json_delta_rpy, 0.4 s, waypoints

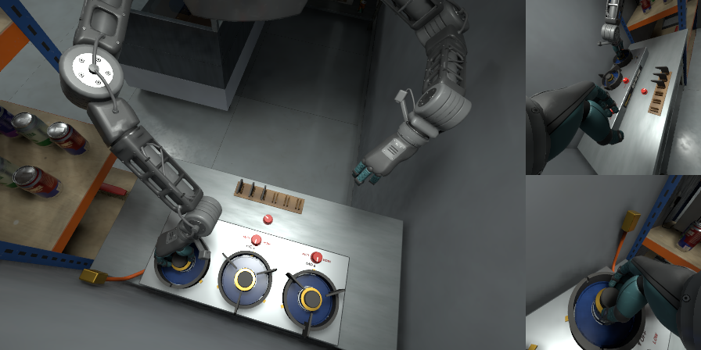R 643 -234 133, 26 2 -97, 4 -100 -1, 43, tips 16 16 124, 24 75 125, 6 73 124, -10 43 55. L 486 286 313, 3 7 -100, -52 85 5, 36, tips 15 -22 124, 24 -72 126, 7 -72 126, -10 -40 66. Base. Camera 744 -35 917, -41 7 -91, 8 100 4

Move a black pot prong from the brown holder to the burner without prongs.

{"right": {"position": {"x": -0.5, "y": 0.0, "z": -1.1}, "rotation": {"roll": 0.1, "pitch": 0.0, "yaw": 0.0}, "grip": 0.60, "thumb": {"thumb_x": -1.0, "thumb_y": -6.2, "thumb_z": 0.1}, "index": {"index_x": 0.0, "index_y": 8.7, "index_z": 0.0}, "middle": {"middle_x": 0.0, "middle_y": 10.1, "middle_z": 1.3}, "ring": {"ring_x": 0.1, "ring_y": -2.8, "ring_z": 9.8}}, "left": {"position": {"x": -0.1, "y": 0.1, "z": 0.2}, "thumb": {"thumb_x": 0.0, "thumb_y": 0.7, "thumb_z": 0.0}, "index": {"index_x": 0.0, "index_y": -0.1, "index_z": 0.0}, "middle": {"middle_x": 0.0, "middle_y": -0.1, "middle_z": 0.0}, "ring": {"ring_x": 0.0, "ring_y": 0.0, "ring_z": 0.1}}}
